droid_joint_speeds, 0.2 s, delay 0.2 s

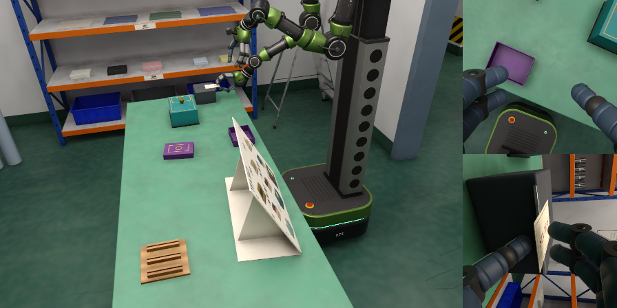R joints 13 -8 69 19 -23 -27, 548 -286 77, 98 -3 -18, 18 -1 98, 15, tips 0 -16 145, 12 16 146, -12 15 147. L joints -12 4 119 25 -85 118, 545 100 335, 36 11 -93, 29 -96 0, 57, tips 0 38 146, 12 -36 146, -12 -36 146. Torso joints 819. Base. Camera 891 1607 867, -17 -82 -54, -97 23 -5

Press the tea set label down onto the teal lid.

[0.00, 0.00, 0.00, 0.00, 0.00, 0.00, 1.00, 0.000, 0.015, 0.000, 0.000, -0.014, 0.000, 0.000, -0.014, 0.000, 0.00, 0.00, 0.00, 0.00, 0.00, 0.00, 0.55, 0.000, 0.000, 0.000, 0.000, 0.000, 0.000, 0.000, 0.000, 0.000, 0.000, 0.000, 0.000, 0.00]
